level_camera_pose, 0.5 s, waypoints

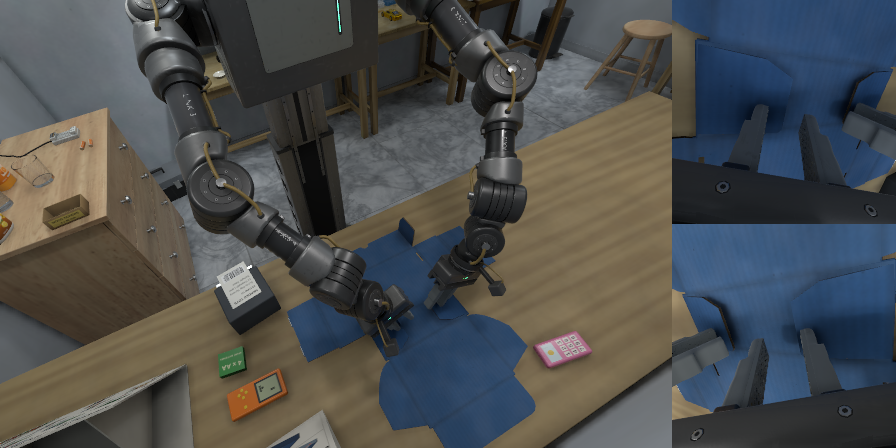R 71 728 316, 44 88 16, -78 47 -41, 30. L 156 730 359, -40 88 -25, -81 -47 -36, 30. Base. Camera 762, -9 76 65, 99 11 0
R518682329544588516422547459030 L539682340460588475419453464030 B500500500

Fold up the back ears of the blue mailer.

R502669339528595513433529432059 L530674348465592486407467514062
